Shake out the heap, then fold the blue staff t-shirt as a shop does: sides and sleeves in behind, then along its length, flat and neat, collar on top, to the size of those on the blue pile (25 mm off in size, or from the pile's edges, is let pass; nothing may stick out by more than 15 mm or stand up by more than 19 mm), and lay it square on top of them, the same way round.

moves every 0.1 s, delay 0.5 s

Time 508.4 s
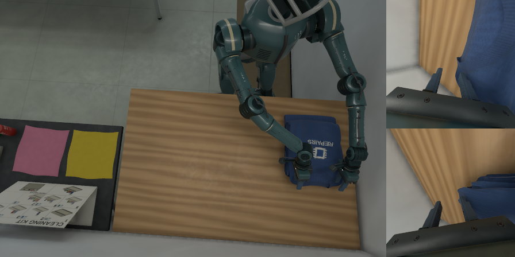C577 R626792247512576436511562577043e562731326 L678792244502576435508564576044e673738353

R500491503502500500500 L500491502502500500500e502488500
R501481506504500501500 L499481506504500500500e508481499
R501472512507500502500 L499470511507500500500
R501470518509500502500 L499468516509500501500
R500472522511500502500 L500471521511500500500
R501477527512500502500 L499476526512500500500
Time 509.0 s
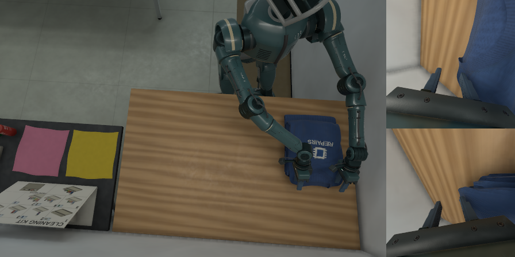C577 R626791246512575436512563576043e561731326 L678792243502576435508565575044e673738353

R501481532513500503500 L499480531513500501500
R501483537513500503500 L500482536513500501500
R501486542513500502500 L500485542513500501500e523479516
R501489544512500502500 L500489545513501501500
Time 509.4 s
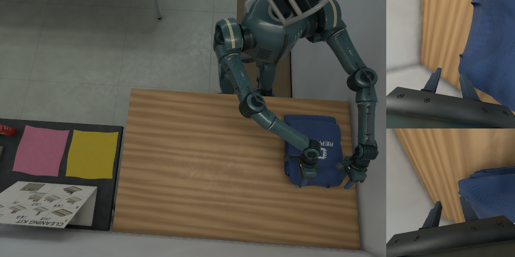C577 R626779252511583445510555583043e560724325 L678779249502583444508556582044e677728354

R501494539510500502500 L500494540511501501500
R501498529508500502500 L500498530508500500500
R500501516 L500500516505500500500
hold
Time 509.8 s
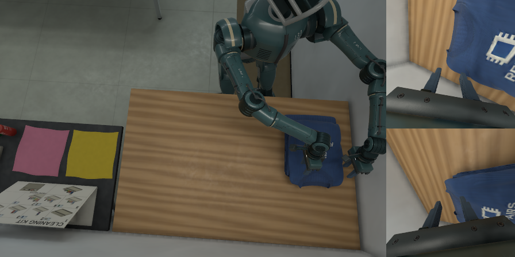C577 R627771267508592461509538592043e558717325 L677771263502592460507540592044e685719359

hold
hold
hold
hold
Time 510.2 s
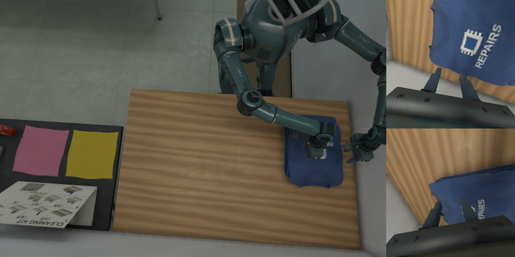C577 R628768282505596474507526596043e555713325 L678768279501596473507526596044e694713366

B499498501
B496492506
B493484511
B490476516
B488471519
B487470520
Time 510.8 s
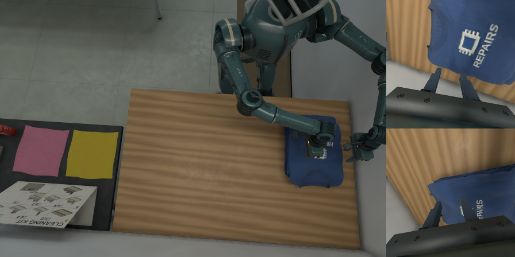C577 R627768283505596474508525596043e555713325 L678768279501597475508525596044e695713366

B488472519
B490477516
R501500500 B493483512
B497492506
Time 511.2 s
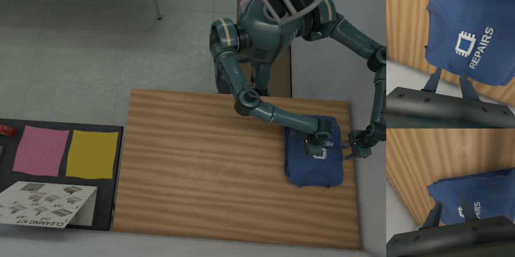C577 R625768285506596474505525597043e551713325 L675768283502597475505525597044e690713370

hold
hold
hold
hold
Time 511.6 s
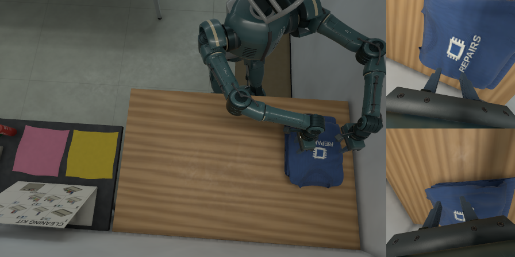C577 R620768290507596475499525597043e544713325 L670768290503597475499525597044e679713378

hold
L500500500
hold
hold
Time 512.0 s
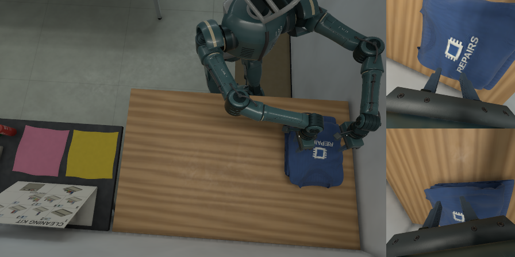C577 R619768290508596475498525597043e543713325 L670768291503597475498525597044e678713380

R503503507 L502503506
R506506516500501500500 L505506514500501500500
R510509526500502500500 L508508523500502500500
R513511531500503500500 L509510528500503500500
R514513534500503500500 L510512530
R514513535500502499500 L510513531500502500500
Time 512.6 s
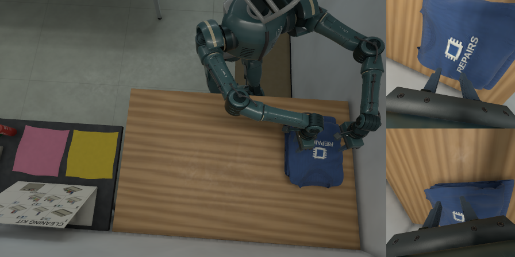C577 R619768290508596475498525597043e543713325 L669768291503597475498525597044e678713380

R513512534501502499500 L509512530500503500500
R514512534501503500500 L509512530500503500500e515501529
R514513535500503500500 L510512531500502500500
R513513534500502500500 L510511530500502500500
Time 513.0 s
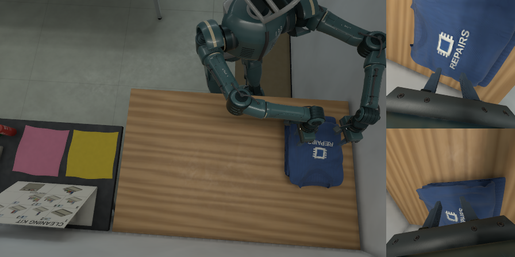C577 R622771298507596475500525597043e545714326 L672771299503597475500525597044e685714388

R510510527500502499500 L508509524500502500500
R508507519 L505507516
R504504510 L502504508501501500500
hold
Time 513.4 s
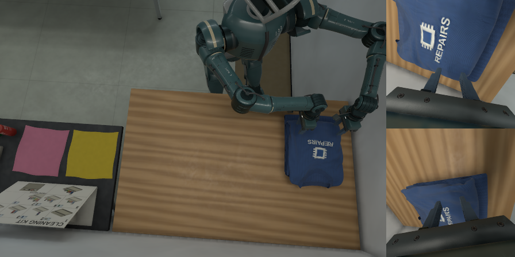C577 R629777315507597475505525597043e551716328 L676777314502597474504526597044e693716400

L500500500
L500500500
hold
hold
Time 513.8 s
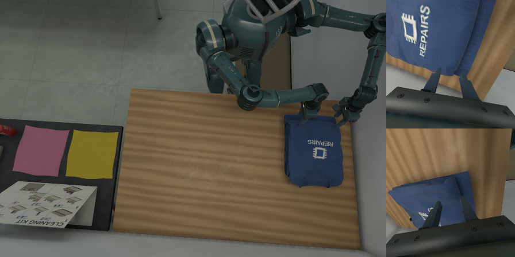C577 R634782327507596474508525596043e557717332 L680782324502596474507526596044e697718410

R501505500 L500505500
R501511501 L500511500
R501519502 L500519500
R501524502 L499523500
R501526502 L499525500
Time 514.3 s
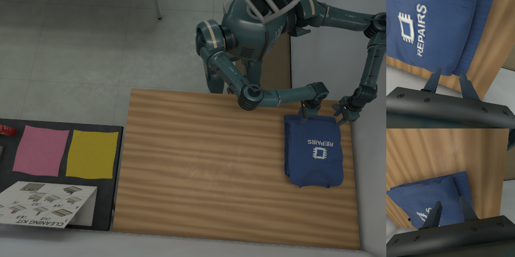C577 R634782328507596474508525597043e557717332 L680782325501597475507525596044e697718411

R501524501 L499524501
R501520501 L499520501e499505496
R501514501 L499514500e499501497
R500507501 L500507500
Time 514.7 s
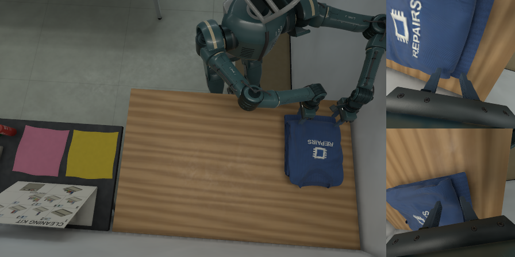C577 R635788329507596475508525597043e558720332 L680788325501597475507525597044e697720410

hold
R500500500
hold
hold
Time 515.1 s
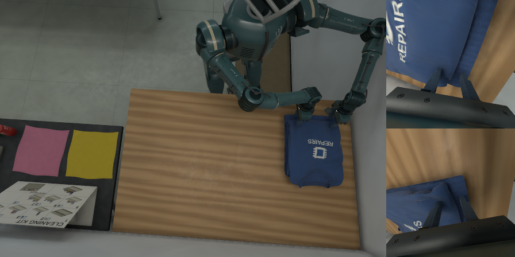C577 R635798329507596475508525597043e559725333 L680797325502597475507525597044e697723409

hold
hold
L500501500
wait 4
R500502498500500500492 L500502499500500500492
R500502496 L500503497
R500502497
R500501499 L500502498
hold
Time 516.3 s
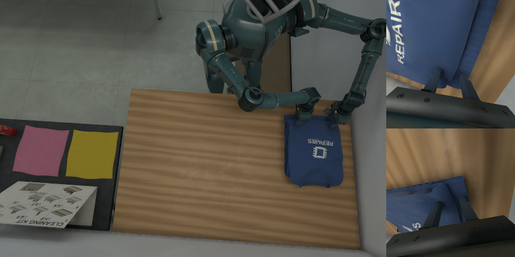C577 R635799329507596474508525597043e560726333 L680798325502597475507525596044e697723408

hold
hold
hold
R500501498501500500492 L500501497500500500492
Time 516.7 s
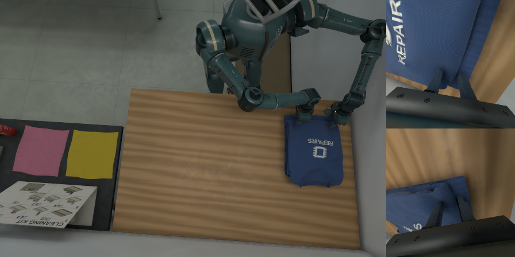C577 R635799328507596474508525596035e560727333 L680799324502597475507525596037e697723408

R500501496 L500502496
hold
R500501499 L500501499500500500497
hold
L500502500
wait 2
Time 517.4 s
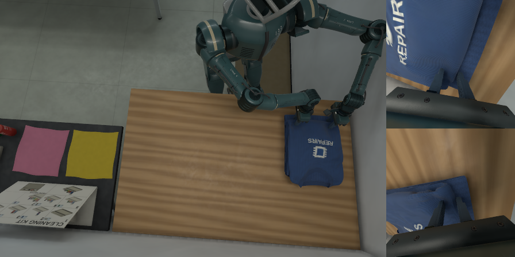C577 R635799327507597475508524597028e559727333 L680799323502597475507525596029e696723407

hold
L500502500500500500503
R500501500500500500490 L500502500500500500492
R500500498500500500490 L500502499500500500490
R500500497 L500501497
R500500497
L500501499
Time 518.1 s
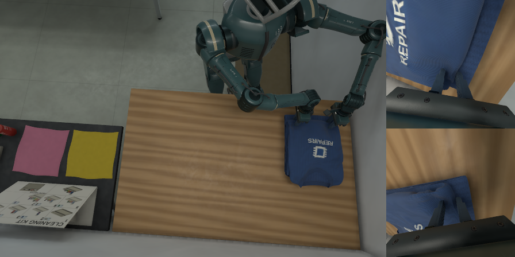C577 R635799327507597475508524597028e559727333 L680799323502597474507526596026e696724407

hold
hold
R500501499500500501503
hold
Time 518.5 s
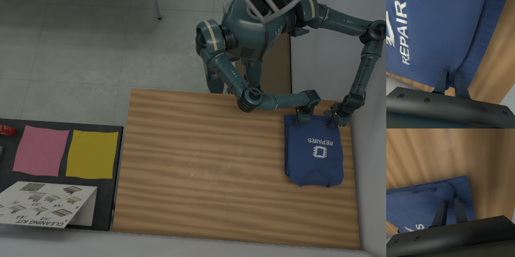C577 R635799327507597475508524597018e559727332 L680799322502596474507526596019e696724406

R500501500500500500497
hold
hold
hold
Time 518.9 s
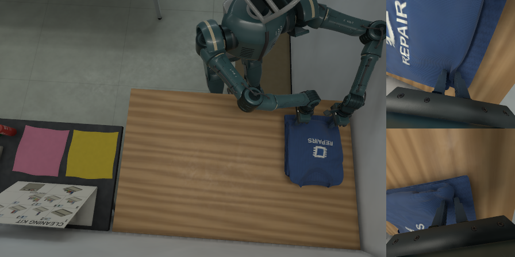C577 R635799326507597475508524597019e559727332 L680799322502596474507526596019e696724406

hold
R500501499500500500491 L500501499501500500491
R500501498500500500491 L500501498501500500491
R500501497500500500494 L500501497500500500492
R500502496500500500494 L500501497500500500495
R500503497 L500501497
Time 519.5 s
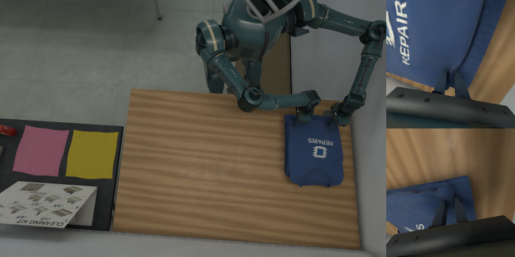C577 R635799326506597475508524597018e559727332 L680799322502596474507526596019e696724406

L500501497
R500503498
hold
hold
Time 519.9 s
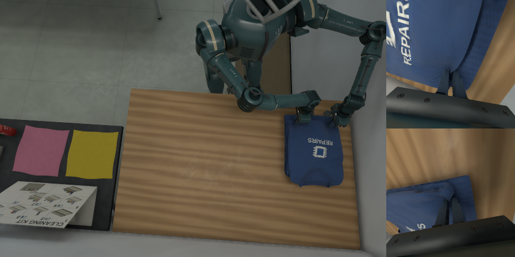C577 R635799326507597475508525597009e559727332 L680799322502597474507525596010e696724405

hold
hold
hold
hold
